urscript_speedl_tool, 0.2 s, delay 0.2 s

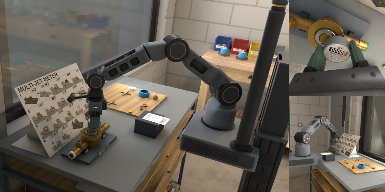R -156 580 1071, 0 100 0, -19 0 98, 55. Base. Camera 694, 4 38 92, 100 -10 0

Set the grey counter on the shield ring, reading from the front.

speedl(in_tool([0.008, -0.016, 0.015, 0.00, 0.00, 0.00]), a=5)
rq_move(114)
set_base([0.000, 0.000, 0.00])
